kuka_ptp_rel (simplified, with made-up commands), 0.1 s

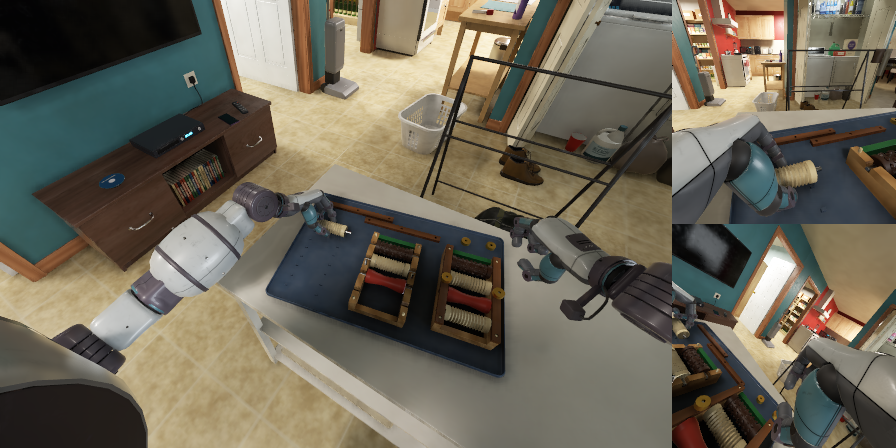R joints 63 69 -64 126 23 -36 53, 640 -208 961, 34 17 -92, 83 41 38, 11, tips 24 36 134, 26 81 135, 8 54 93. L joints 27 37 -12 102 53 -51 24, 688 252 811, 6 -52 -85, -100 -1 -6, 17, tips 21 -31 154, 23 -85 155, 9 -54 92. Torso joints 506. Camera 170 28 1472, 61 23 -76, 36 -93 0

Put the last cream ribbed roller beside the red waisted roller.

R: GRIP(11.1)
L: GRIP(1.0)
L: SET_thumb({thumb_x 0.5, thumb_y -4.9, thumb_z -1.3})
L: SET_index({index_x 0.9, index_y 4.7, index_z -1.5})
L: SET_middle({middle_x 0.0, middle_y 0.5, middle_z -1.5})
